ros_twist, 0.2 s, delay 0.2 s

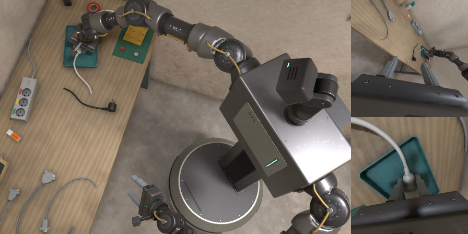R 422 -784 38, 20 -25 -95, 66 -68 32, 32. L 505 -95 240, 23 -84 -49, -44 -54 72, 62. Camera 605 97 1617, -25 -24 -94, -87 48 10

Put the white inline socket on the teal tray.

right_twist: {linear: {x: 0.001, y: -0.001, z: -0.014}, angular: {x: 0.00, y: 0.00, z: 0.00}}
right_gripper: {position: 0.000}
left_twist: {linear: {x: 0.000, y: 0.000, z: 0.000}, angular: {x: 0.00, y: 0.00, z: 0.00}}
left_gripper: {position: 0.062}
